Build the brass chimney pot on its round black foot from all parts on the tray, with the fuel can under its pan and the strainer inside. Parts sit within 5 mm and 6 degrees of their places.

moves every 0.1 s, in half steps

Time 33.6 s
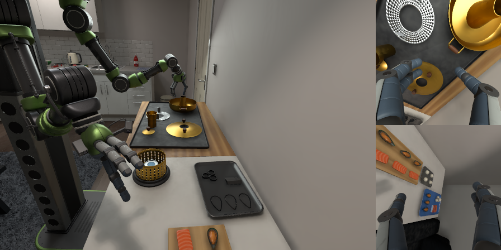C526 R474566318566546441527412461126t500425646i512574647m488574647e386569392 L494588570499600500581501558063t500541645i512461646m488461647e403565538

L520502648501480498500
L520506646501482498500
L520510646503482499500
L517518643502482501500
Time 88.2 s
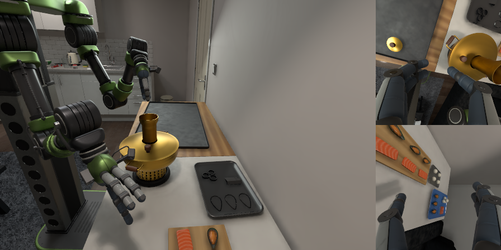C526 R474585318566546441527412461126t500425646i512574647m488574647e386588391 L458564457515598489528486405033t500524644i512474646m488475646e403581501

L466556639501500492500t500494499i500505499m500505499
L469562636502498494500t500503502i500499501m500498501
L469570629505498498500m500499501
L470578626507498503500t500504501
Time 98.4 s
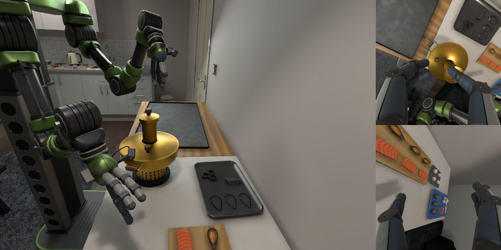C526 R474585318566546441527412461126t500425646i512574647m488574647e386588392 L478542437506600496546494412036t500527645i512474646m488474646e423555482

L532518625498476495500
L528532602503482503500
L519538569508488512500
L511536538511494517500
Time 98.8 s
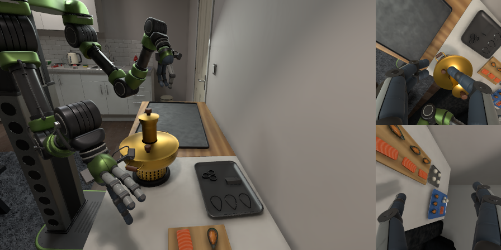C526 R474585318566546441527412461126t500425646i512574647m488574647e386588392 L482546451506600497554495416036t500527645i512474646m488474646e424561491

L505524517510496514500
hold
hold
L497500503
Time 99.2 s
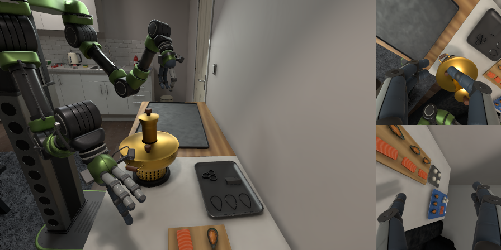C526 R474585318566546441527412461126t500425646i512574647m488574647e386588391 L483549453500600502556502417036t500527645i512474646m488474646e425560492

hold
hold
hold
hold
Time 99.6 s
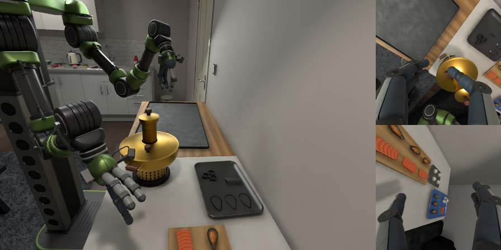C526 R474585318566546441527412461126t500425646i512574647m488574647e386588392 L483549453500600502556502417036t500527645i512474646m488474646e425560492

hold
hold
hold
hold
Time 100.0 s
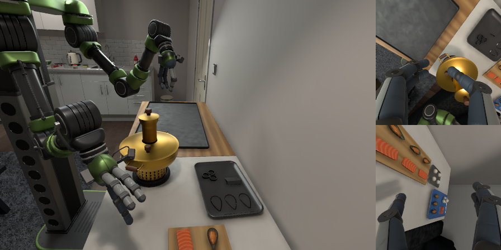C526 R474585318566546441527412461126t500425646i512574647m488574647e386588392 L483549453500600502556502417036t500527645i512474646m488474646e425560492

done
